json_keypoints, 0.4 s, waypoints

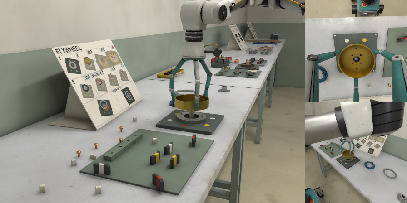R 511 -153 74, 0 1 -100, 52 85 0, 109, tips 0 -59 199, 53 31 199, -53 31 199. Base. Camera 208 857 356, 39 -88 -26, -91 -41 0
{"arm": {"points": [511.1, -153.3, 194.0, 477.3, -207.5, 73.7, 544.4, -97.8, 74.2], "thumb": [0.0, -58.9, 199.0], "index": [53.4, 31.4, 199.2], "middle": [-53.0, 30.9, 199.2]}, "base": [0.0, 0.0, 0.000]}

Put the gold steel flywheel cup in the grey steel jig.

{"arm": {"points": [510.6, -153.5, 174.2, 481.2, -202.2, 54.1, 539.9, -104.6, 54.2], "thumb": [0.0, -26.3, 195.9], "index": [13.6, 7.3, 193.1], "middle": [-12.8, 5.3, 193.2]}, "base": [-0.1, 0.0, 0.000]}
